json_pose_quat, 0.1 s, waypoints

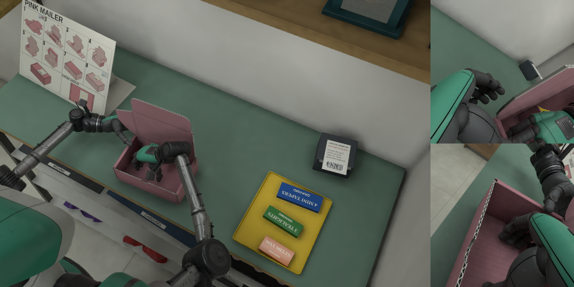R 513 29 17, -9 3 -100, 15 99 2, 66, tips 16 5 124, 21 86 125, 4 86 125, -13 87 121, -28 89 109. L 596 97 78, -34 -94 -6, -94 33 9, 72, tips 16 -3 125, 21 -90 126, 4 -90 125, -12 -90 121, -27 -92 108. Base. Camera 2 -426 1208, 50 21 -84, 40 -91 1
{"right": {"position": [0.513, 0.029, 0.017], "rotation": [0.047, -0.075, -0.996, -0.014], "gripper": 0.066, "thumb": [0.016, 0.005, 0.124], "index": [0.021, 0.086, 0.125], "middle": [0.004, 0.086, 0.125], "ring": [-0.013, 0.087, 0.121], "little": [-0.028, 0.089, 0.109]}, "left": {"position": [0.596, 0.097, 0.078], "rotation": [0.579, 0.446, -0.574, 0.369], "gripper": 0.072, "thumb": [0.016, -0.003, 0.125], "index": [0.021, -0.090, 0.126], "middle": [0.004, -0.090, 0.125], "ring": [-0.012, -0.090, 0.121], "little": [-0.027, -0.092, 0.108]}, "base": [0.000, 0.000, 0.000]}

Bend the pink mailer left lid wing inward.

{"right": {"position": [0.514, 0.027, 0.003], "rotation": [0.098, -0.075, -0.992, -0.020], "gripper": 0.062, "thumb": [0.014, 0.010, 0.124], "index": [0.021, 0.085, 0.125], "middle": [0.005, 0.087, 0.126], "ring": [-0.012, 0.087, 0.121]}, "left": {"position": [0.602, 0.132, 0.098], "rotation": [0.576, 0.441, -0.577, 0.375], "gripper": 0.063, "thumb": [0.015, -0.011, 0.125], "index": [0.021, -0.088, 0.126], "middle": [0.004, -0.089, 0.125]}}
